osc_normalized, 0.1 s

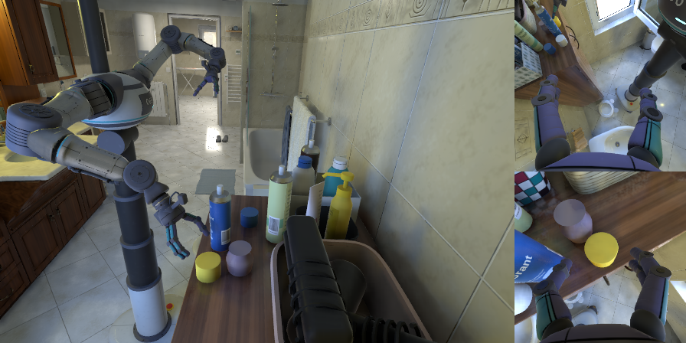R 347 -514 70, 64 -34 -69, -47 -89 0, 63, tips 0 -37 96, 8 37 97, -8 37 97. L 305 81 276, -22 -72 -65, -85 47 -23, 83, tips 0 50 96, 8 -49 97, -8 -49 97. Camera 436 -962 441, 6 90 -42, 100 -5 4

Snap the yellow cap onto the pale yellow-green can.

[0.000, 0.000, 0.000, 0.000, 0.000, 0.000, -0.60, 0.000, 0.000, 0.000, 0.000, 0.000, 0.000, 0.000, 0.000, 0.000, 0.000, 0.000, 0.000, 0.000, 0.000, 0.000, -1.00, 0.000, 0.000, 0.000, 0.000, 0.000, 0.000, 0.000, 0.000, 0.000]
